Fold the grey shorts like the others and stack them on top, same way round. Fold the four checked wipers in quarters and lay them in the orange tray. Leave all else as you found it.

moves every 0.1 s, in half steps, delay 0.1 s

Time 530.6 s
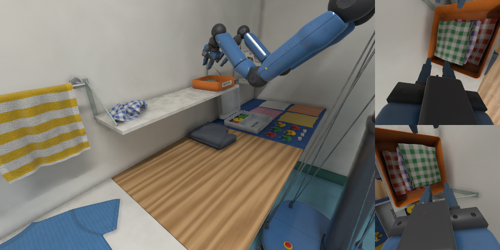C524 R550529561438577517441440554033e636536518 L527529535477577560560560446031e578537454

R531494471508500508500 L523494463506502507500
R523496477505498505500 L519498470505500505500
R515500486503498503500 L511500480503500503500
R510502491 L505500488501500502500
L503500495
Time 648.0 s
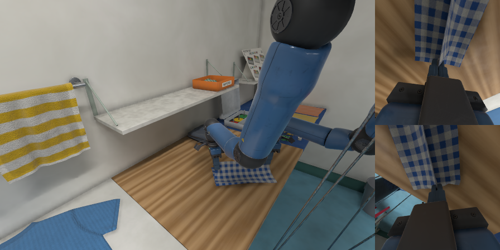C524 R591645436487599490496510599002e642579376 L526646433509599490504489401006e540575363

R500524531496500499500 L499522527496500501500
R499520525 L499516521498500501500
R500514516498500501500 L500510515498500501500
R501506510 L498504509
L499500502
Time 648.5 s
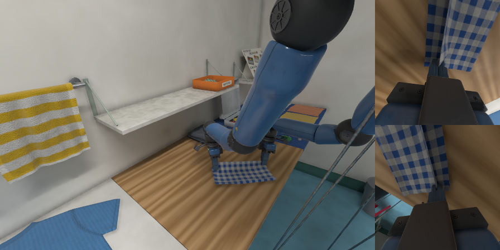C524 R591652444488598486496514599002e638576385 L526652440509599486504485401006e538570374

R500500500
hold
L500500500
hold
hold
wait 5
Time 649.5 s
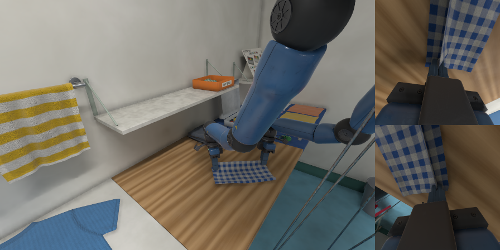C524 R591652445488598486496514599002e638576386 L526652440508599486504485401006e538570375

hold
hold
hold
hold
hold
hold
hold
hold
hold
hold
hold
hold
hold
hold
hold
hold
hold
hold
hold
hold
hold
hold
hold
hold
hold
hold
hold
hold
hold
hold
hold
hold
hold
hold
hold
R500500500500500500518 L500500500500500500514
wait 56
R501500504 L499500504
R501502512 L499502513
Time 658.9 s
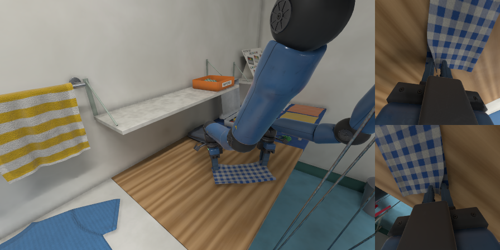C524 R591652445488598486496514599020e638576386 L526652440508599486504485401020e538570375

R500504523 L500502523
R498502532 L500502529
R498494538 L500496537
R499482535500500500503 L499484535500500500504
R501464518 L499464519
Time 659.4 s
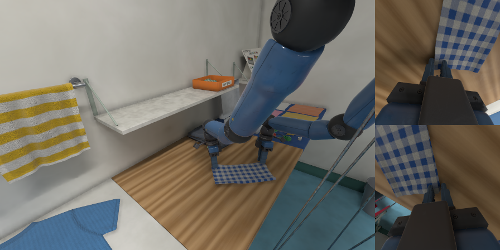C524 R591652452488598486496514599020e635573393 L525652447509599486504485401020e537564383

R501452502502498501506 L503450503502498499506
R503448495505496503500 L513450494505496497500
R504452493507494504500 L524454489509494495504
R506462492508492506500 L533462485509494495500
R508470492506492507503 L539468483509494494500
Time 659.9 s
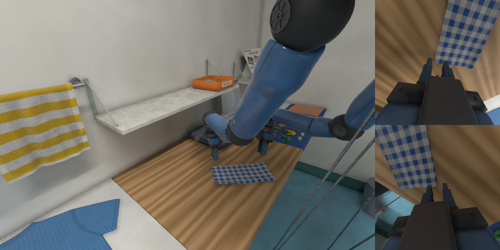C524 R591640454486598489493510599026e637575390 L528640449511599490507489401027e538568378

R508472492506494507500 L543472482509492494500
R508470492506494507500 L540472481509492494503
R508468492508494506500 L538466481509494494500
R506464492508494506500 L537462484509494495500
R506462492508492506500 L538462486509494495500
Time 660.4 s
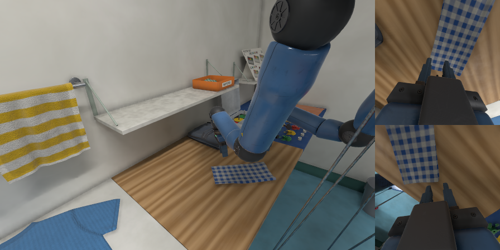C524 R593631452480598494486503599029e641577383 L539631444516599500513498401030e543574366

R507462494508492506503 L536462488509494494500
R507462496505494505500 L535462491509494494500
R506460498505494505500 L535460491509492494503
R506460498508494506500 L535460491509492494500
R508458498508494506500 L533460491509494495500
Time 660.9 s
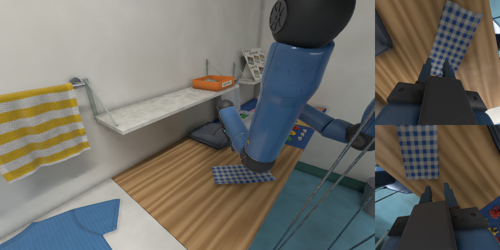C524 R595620450475597500480495598032e644578379 L549620441521597510520506402030e545577357

R508458498506494507500 L531460492507494496500
R506462498505494505500 L529462494507494494500
R504470499505494505500 L524468496507496496500
R502478499505496503500 L518476497505498497500
R502486499502498501500 L512484499501498498500
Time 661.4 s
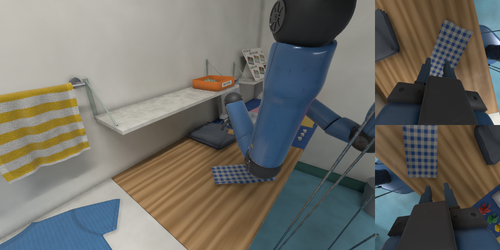C524 R597609450469595505474487596032e645579377 L558609439524595519526513404033e547578352

R500490500501498502500 L506492498
L502496499502500499500
hold
hold
hold
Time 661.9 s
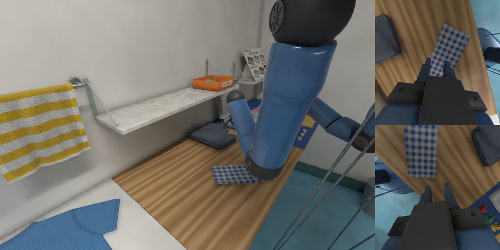C524 R597607450468595505473486595032e645579378 L559607439525595521526514405033e547579352

B500498503
B500494509
B499489517
B499484524
B499479531
B499475537
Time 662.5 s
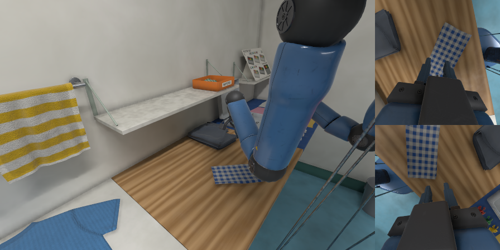C524 R595607450468595504469486594032e647579380 L557607437524595522531514406033e551579350

B499471544
B499467550
B499463556
B499460561
R502500501 B499457566
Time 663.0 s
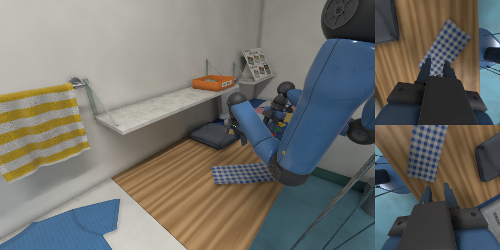C524 R589607451468595497450486586032e655579395 L555607431519595526549514414033e568579343

B499454570
B499451573
B499449576
B500448578
B500448580
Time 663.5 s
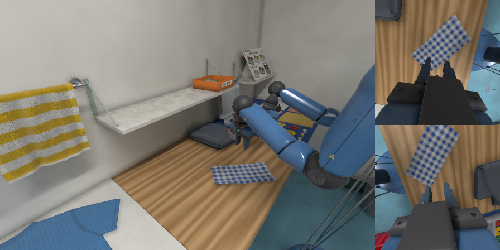C524 R581607451470595488428486568032e659579416 L554607421511595530572514431033e591579341

B500447581
B500447581
B500447580
B499447579
B499448578
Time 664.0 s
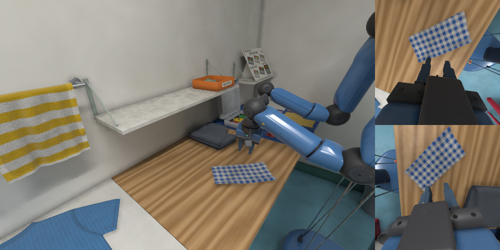C524 R573607448475595480412486545032e658579434 L555607412502595532588514454033e611579344

B500451576
B500453572
B499455568
B499458564
B499461559
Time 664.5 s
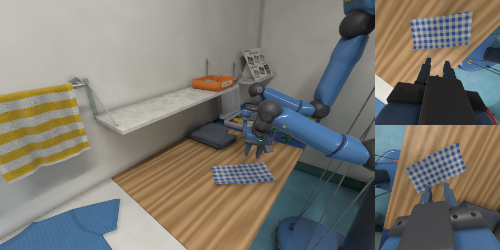C524 R565607442481595474403486518032e651579453 L558607403492595531597514481033e632579354

B499465553
B498469548
B498473542
B499477535
B499481528
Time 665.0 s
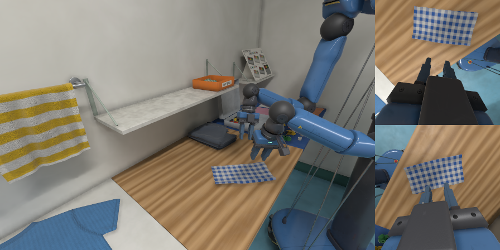C524 R561607437487595470401486497032e642579467 L563607397486595529599514503033e645579366

B499486521
B499491514
B500496506
hold
hold
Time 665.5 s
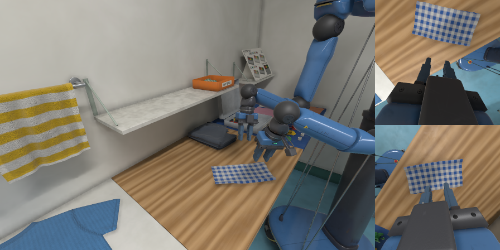C524 R560608436489595469401486491032e640579470 L564607396484595528599514508033e648579369

hold
L500500500
hold
hold
hold
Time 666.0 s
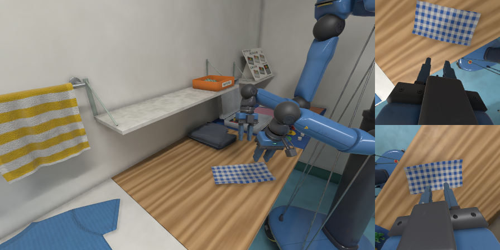C524 R560608435489595470401486491032e640579469 L564607396484595528599514508033e648579369

hold
hold
R500504500 L500504500
R500516500e500516500 L500516500e500516500
R500530500e500534500 L500530500e500534500
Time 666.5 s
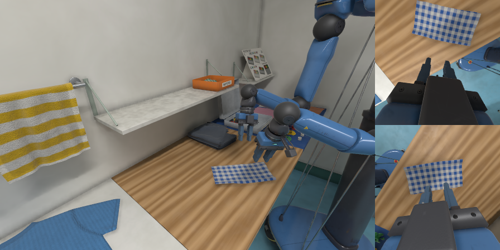C524 R560608436489595470401486491032e640579470 L564608396484595528599514508033e648579369

R500542500e500542500 L500542500e500542500
R500550500e504542501 L500550500e504542499
R500546500e502540501 L500548500e502540499
R500538500e500540500 L500540500e500540500
R500538500e500540500 L500538500e500540500
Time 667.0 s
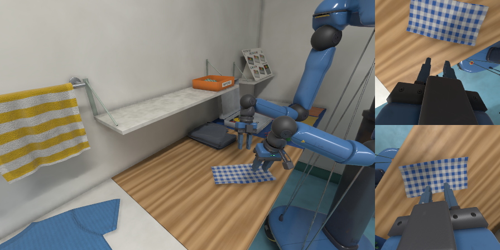C524 R560621436489595470401486491032e641589470 L564621396484595528599514508033e648589369

R500540500e500540500 L502538499e500540500
R500540500e500540500 L502538499e500540500
R500538500e500540500 L500538500e500540500
R500538500e500540500 L500538500e500540500
R500536500e500540500 L500538500e498540501
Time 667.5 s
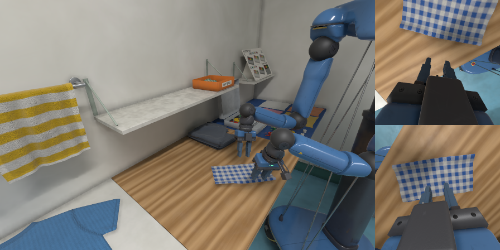C524 R560633436489595469401486491032e641603470 L564633396484595528599514508033e648603369

R500530500e498540499 L500530500e496540501
R500518500e496530499 L500516500e496530501
hold
hold
hold
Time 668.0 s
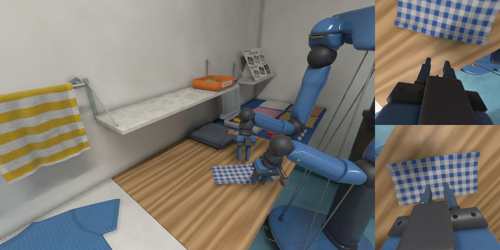C524 R560637436489595469401486491032e640609470 L564637396484595528599514508033e648609369

hold
R502500499
R500500500 L499502502
R494500502 L495502505
R489500505499500498503 L488500509499500498500
R481500507 L478500516
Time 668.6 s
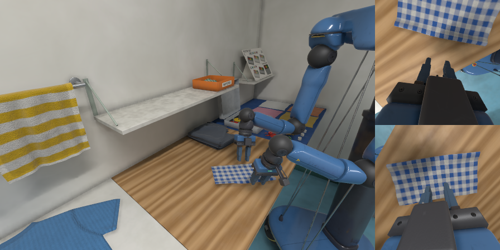C524 R560638436489595470401486491032e640609469 L564637396484595528599514508033e647609369

R471500508501500498500 L469500523501500496500
R464502512501502496500 L460502529501502496500
R458502513500502494500 L453502533501502496503
R454502514500500494500 L450502536500500494500
R454504514500502494500 L448504537500500494500
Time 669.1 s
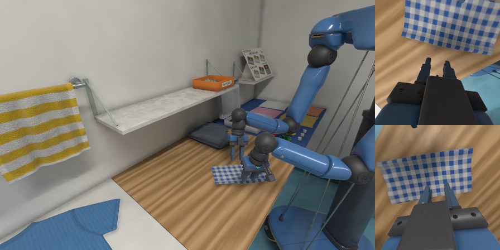C524 R551638438493595470401490492035e631607469 L554638403488595529599510508033e636605372

R454506513500502494500 L447506535500502494500
R454508513500502494503 L449508532500502494504
R454510513502502493500 L448510531500500494500
R453512511502502491504 L450512528500500492500
R453516509502502491500 L449516526502502491500
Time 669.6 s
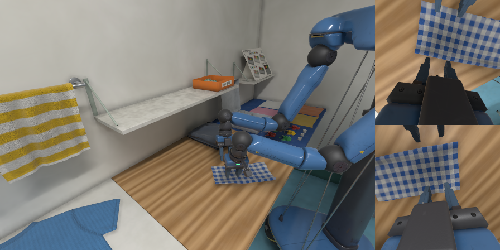C524 R538640442499596471400497493035e616601468 L539640413495596529600503507037e619596377

R455524508500502492500 L450524522502502491500
R458532505500502492500 L456534514500502492503
R466536503 L469538506
R480536501502500499500 L482536501
R491530498 L491530498500498500500
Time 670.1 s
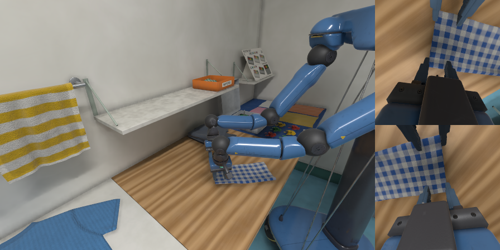C524 R526648444506595471400505495039e602592468 L527648418504596529600495505040e602581382

R498518499500500500500 L495518497
R498510501 L498510499
L499504498
hold
hold
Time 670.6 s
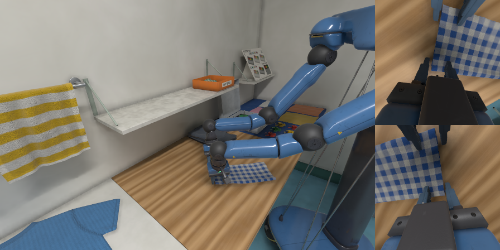C524 R525653443507595471400506495039e600590468 L525653417503596529600495506040e598577382

hold
L500500500
R500504500 L501504502
R500506500 L501506502
R500506500 L502506499
R500508500 L502506499
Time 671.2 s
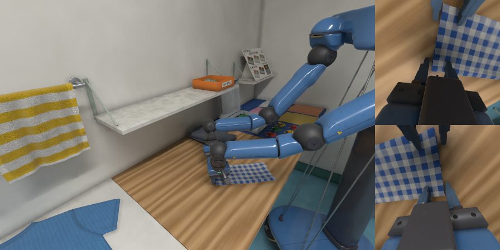C524 R525654443507596471400506495039e600590468 L525654417503596529600495506040e598577382

R502510499
L502508499
hold
R502510499500500500494 L502508499499500498493
R504510501 L504508499
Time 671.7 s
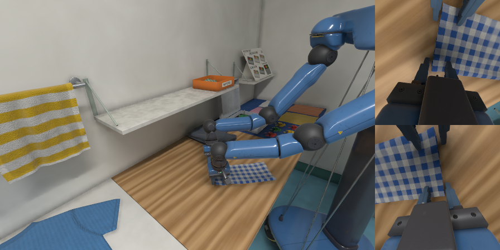C524 R525654443506596471400505495039e600590468 L525654417503596529600496506040e598577382

R508510500499500498487 L508508500501500498486
R508510500 L510508499
R506510500500500500490 L512508499499500498479
R508510500500500500490 L511508501
R508510500500500500494 L508508500499500498490
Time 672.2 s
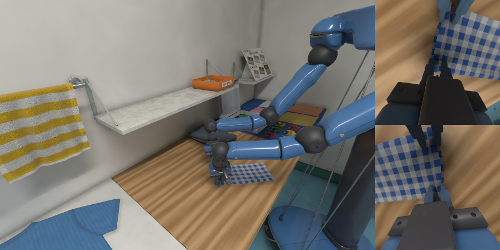C524 R526654443506596471400505495017e601591468 L527654417502596530600496506020e600580382

R508510500 L508506500499502498490
R508510500500500500495 L506506500499502498496
R510510499 L508506500
R511510501 L510506499499500498495
R513510501 L511508501500500500495
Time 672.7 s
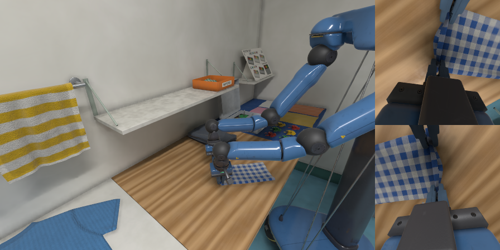C524 R527654443506596471400504495008e603593468 L528654417503596529600495505009e602581382

L509508502500500500495
R508510500 L506508500
hold
hold
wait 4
R504504501 L504504499
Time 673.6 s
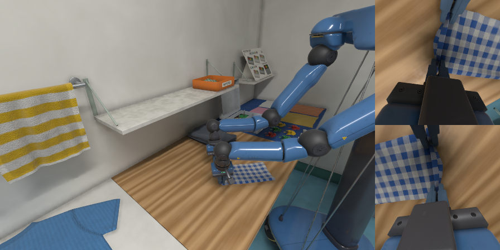C524 R529654444506596471400504495008e605594468 L529654417503596529600495505009e603583382

R506498500 L504496501
R506486500500500500500 L506484500501500502500
R508470500499500504500 L508468500
R516456500500500506500 L516454500499500504500
R523450500500500506500 L523448502500500506500
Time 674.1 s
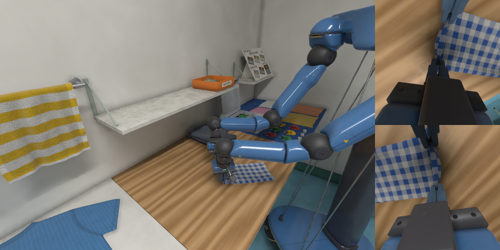C524 R530649444504596471400503495005e607595468 L530649417502596529600497505008e606586381

R527448501499500511500 L528448503501500510500
R532450502499500513500 L534450501500500515500
R537456500500500515500 L540454502500500515500
R544460501500500515500 L544458503500500515500
R548466502500500515500 L549466503498500515500
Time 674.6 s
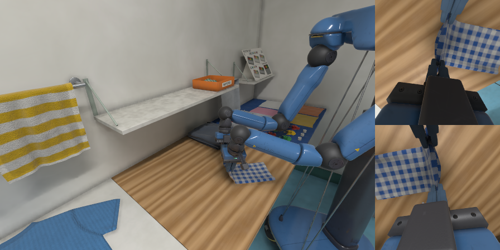C524 R539635444492595471401491495005e618602469 L540635418490595529599509505009e619596379

R552474500498500517500 L552474502498500517500
R556486501498498517500 L556486501500500516500
R556496501498498517500 L559496503500500516500
R558500501498500517500 L559500503498500517500
R558502501500500515500 L559502503498500517500
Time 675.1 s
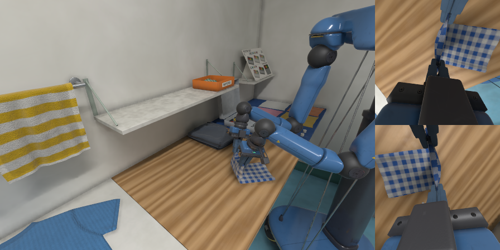C524 R554631445477592470404474495005e638609471 L555630419474592528597525505009e637605377

R558506501500500515500 L559506503500500516500
R558508501498500517500 L558508501500500516500
R556510501498500517500 L556510501498500517500
R554516502498500517500 L557516503498500517500
R552526502500500516500 L552526502500500515500
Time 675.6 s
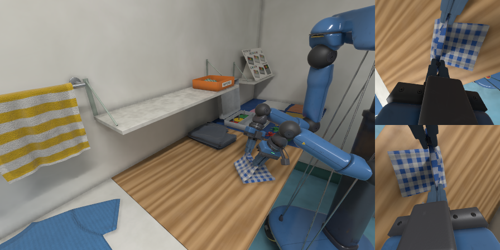C524 R572633445461587469410458495005e669610475 L573633419458587526590543505009e663611368

R548534502500500515500 L548534502500500515500
R544538501498500515500 L544538503500500515500
R540540502498498517500 L542542501500500516500
R537542500500500515500 L537544500500500515500
R533544499499500513500 L534544501499502513500
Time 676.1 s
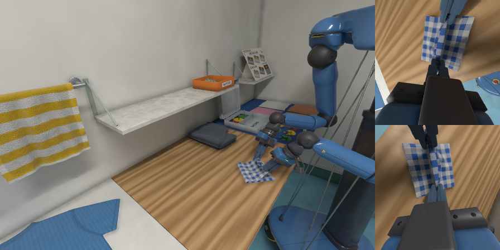C524 R583643446450580468416446495005e688605479 L584642420447580526584554505009e677610359

R523538502499500513500 L525540501499502513500
R517530502500500508500 L517532502501500510500
R511522501500500506500 L511522501
R504514501 L504514499499500502500
L502506499
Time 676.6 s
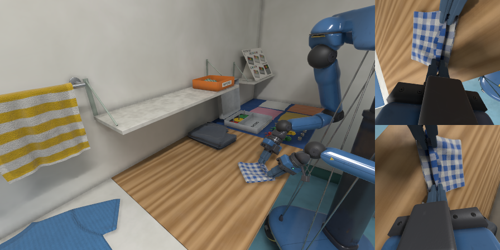C524 R588651446443575467421439495005e699600483 L590651420440576526579561505009e683608351

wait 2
R500500500
R502500499500500500517 L500500500500500500513
L502500499
R504500501
L502500501
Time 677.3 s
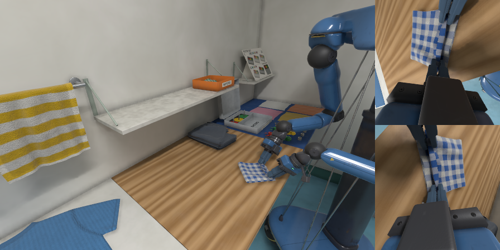C524 R588651446443575467421438496013e699600483 L590651420440575526579562504009e684608350

hold
hold
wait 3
R504506501 L504506499
R511504501 L508504500
R517498502 L515498500
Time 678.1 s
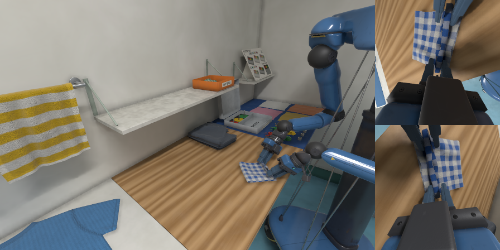C524 R589651446442575467422438496021e700600483 L590651420439575526578562504021e684608350

R519492501 L518490499501500496500
R516482500501500489500 L516480500501500487500
R514474498502500477500 L515476500501498479500
R506478500501500473500 L509478502501498475500
R501484502500500471495 L501484502502500470495
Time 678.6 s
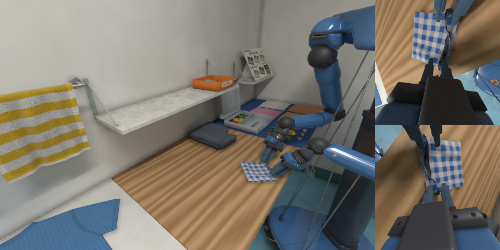C524 R593647446449580468416445495022e700599484 L595647420446580526584555505022e684608350

R492488502500500471500 L491488498502502470500
R484492502502500470492 L482492496500500471492
R474494503503500472500 L476494494501500473500
R468496504501500475500 L471496493501500475500
R472498503501500479500 L472498495501500479500
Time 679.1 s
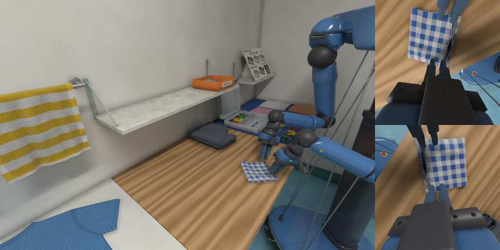C524 R590644447473591470405470495014e683607478 L592644420470591528595530506014e674610361

R478498504500500485500 L476498496500500485500
R484498502499500490500 L484498496500500492500
R492498500500500494500 L493500498499500496497
R498500501 L498500501499500498497
L498498501500500500497
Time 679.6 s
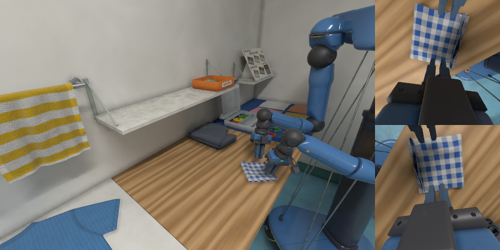C524 R584644447485594470402483495014e670610475 L586644418482594528598518505014e665611367

hold
L500500500
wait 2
R499500498499500498497 L500500500501500498500
R499500498501500496500 L499502502501500496503
R497502497500502492500 L497504505500502492500
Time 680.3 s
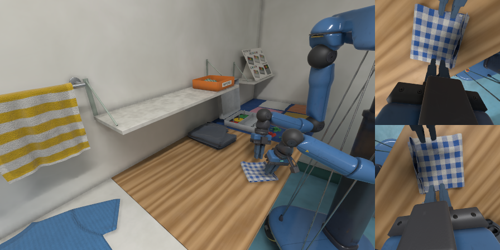C524 R584644447486594470402483495014e669610475 L586643419482594529598517506011e665611367

R499504496501502487496 L498506507500502485496
R498508494502502483500 L496512507501504481500
R496512493501504479495 L494516508501504481486
R494516493499504482500 L492522508500502484500
R495522495501502487500 L491526506499502488500
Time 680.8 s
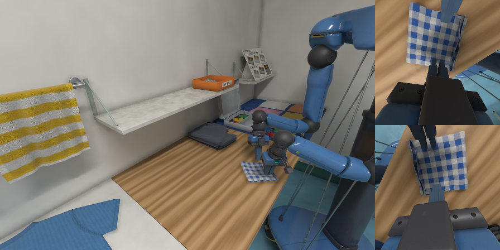C524 R584646446498596471400497497000e661611474 L585646420496596529600503503000e657610370

R493522498 L494524502500502494500
R494518500 L494518500
R496514501 L496512499
R496508501 L498508499
R498504501
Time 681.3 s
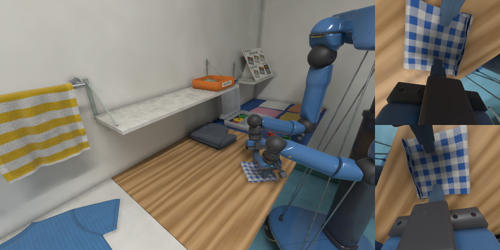C524 R582651445503596471400502498000e658611473 L583652421502596529600497502000e653610372

hold
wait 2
R500500500 L500500500
R500502500 L500502500
R500504500 L500504500
R500504500 L500504500
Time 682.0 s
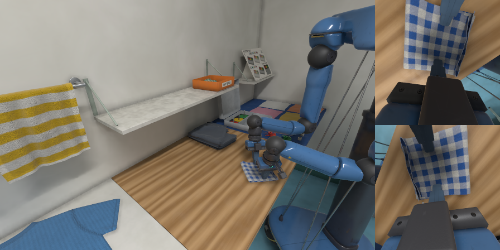C524 R582652445503596471400502498000e658611473 L583653421502596529600497502000e654610372

R500504500 L500504500
R500504500 L500504500
R500504500499500498512 L500504500500500500512
hold
hold
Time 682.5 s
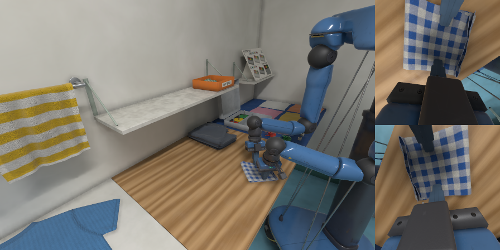C524 R582653445503596471400503498000e658611473 L583653421502596529600497502000e654610372

hold
hold
R500498500
R500496500
R500500500 L500502500
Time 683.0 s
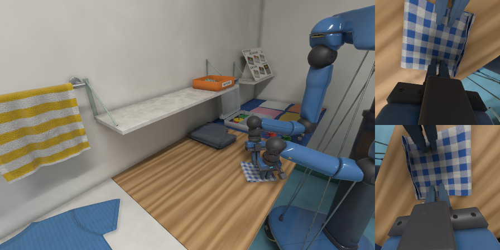C524 R582653445503596471400503498012e658611473 L583653421502596529600497502011e654610372

R502504499500500500512 L502500499500500500513
R508506500 L508502500
R513504501500500500524 L513502501500500500512
R515504500 L515502500
R515506500500500500518 L513504501500500500513
